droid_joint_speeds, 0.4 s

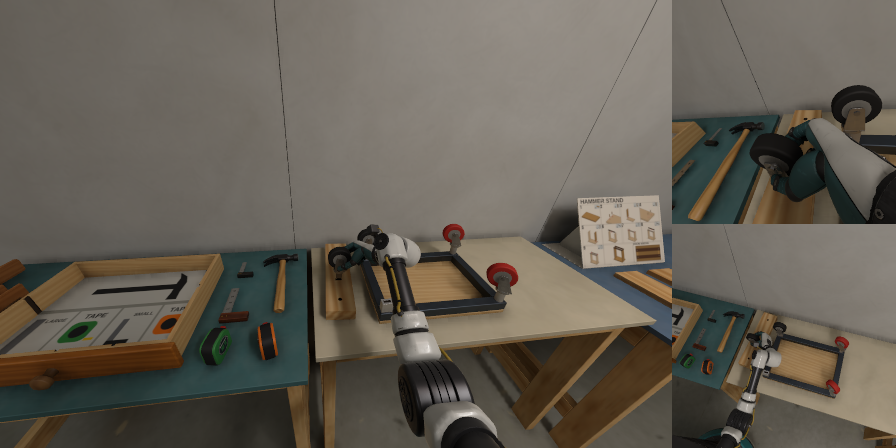R joints 59 3 64 41 -70 22, 740 -105 109, 5 77 -63, 100 -6 0, 30, tips 13 23 124, 23 68 126, 6 69 125, -10 40 61, -21 40 56. Torso joints 248. Base. Camera 148 -14 572, 88 -11 -47, -12 -99 1

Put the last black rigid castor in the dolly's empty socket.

[-0.20, 0.25, 0.60, 0.25, -0.36, 0.19, 0.84, 0.000, 0.000, 0.000, 0.000, 0.000, 0.000, 0.000, 0.000, 0.000, 0.000, 0.001, -0.007, -0.002, 0.000, -0.006, 0.000, 0.000, 0.000, 0.000]
